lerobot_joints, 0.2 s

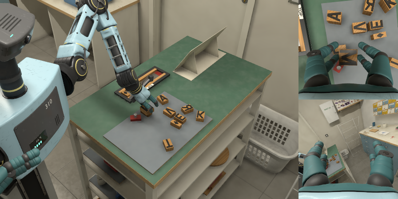R joints 27 53 42 128 -70 82 -71, 368 -274 550, 66 75 -10, 68 -65 -34, 112, tips 19 -66 131, 19 66 131, -19 66 131, -19 -66 131. L joints 20 123 -67 143 -146 48 36, 269 480 91, 27 39 -88, 87 -50 5, 45, tips 18 31 131, 19 -30 131, -19 -32 131, -19 31 131. Torso joints 781. Base. Camera 659 -486 1032, -28 70 -66, 93 37 0
{"right_j1.pos": 27.3, "right_j2.pos": 52.7, "right_j3.pos": 41.7, "right_j4.pos": 127.9, "right_j5.pos": -69.6, "right_j6.pos": 82.1, "right_j7.pos": -70.5, "right_grip.pos": 100, "right_thumb_x.pos": 18.6, "right_thumb_y.pos": -65.8, "right_thumb_z.pos": 131.2, "right_index_x.pos": 18.6, "right_index_y.pos": 65.7, "right_index_z.pos": 131.2, "right_middle_x.pos": -18.6, "right_middle_y.pos": 65.7, "right_middle_z.pos": 131.2, "right_ring_x.pos": -18.6, "right_ring_y.pos": -65.7, "right_ring_z.pos": 131.2, "left_j1.pos": 19.9, "left_j2.pos": 123.0, "left_j3.pos": -67.3, "left_j4.pos": 143.1, "left_j5.pos": -145.6, "left_j6.pos": 47.6, "left_j7.pos": 35.7, "left_grip.pos": 40, "left_thumb_x.pos": 18.2, "left_thumb_y.pos": 30.9, "left_thumb_z.pos": 131.3, "left_index_x.pos": 18.6, "left_index_y.pos": -30.3, "left_index_z.pos": 131.0, "left_middle_x.pos": -18.6, "left_middle_y.pos": -31.6, "left_middle_z.pos": 131.4, "left_ring_x.pos": -18.6, "left_ring_y.pos": 31.3, "left_ring_z.pos": 131.2, "t1.pos": 781.2, "forward.pos": 0.0, "left.pos": 0.0, "turn_left.pos": 0.0}

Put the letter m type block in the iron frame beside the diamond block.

{"right_j1.pos": 27.3, "right_j2.pos": 52.9, "right_j3.pos": 41.6, "right_j4.pos": 127.8, "right_j5.pos": -69.6, "right_j6.pos": 82.0, "right_j7.pos": -70.5, "right_grip.pos": 100, "right_thumb_x.pos": 18.6, "right_thumb_y.pos": -65.8, "right_thumb_z.pos": 131.2, "right_index_x.pos": 18.6, "right_index_y.pos": 65.7, "right_index_z.pos": 131.2, "right_middle_x.pos": -18.6, "right_middle_y.pos": 65.7, "right_middle_z.pos": 131.2, "right_ring_x.pos": -18.6, "right_ring_y.pos": -65.7, "right_ring_z.pos": 131.2, "left_j1.pos": 26.3, "left_j2.pos": 134.6, "left_j3.pos": -87.1, "left_j4.pos": 138.4, "left_j5.pos": -156.4, "left_j6.pos": 29.2, "left_j7.pos": 38.4, "left_grip.pos": 41, "left_thumb_x.pos": 18.2, "left_thumb_y.pos": 31.1, "left_thumb_z.pos": 131.3, "left_index_x.pos": 18.6, "left_index_y.pos": -30.4, "left_index_z.pos": 131.1, "left_middle_x.pos": -18.6, "left_middle_y.pos": -27.5, "left_middle_z.pos": 130.8, "left_ring_x.pos": -18.6, "left_ring_y.pos": 26.8, "left_ring_z.pos": 130.4, "t1.pos": 780.9, "forward.pos": 0.0, "left.pos": -0.1, "turn_left.pos": 0.0}
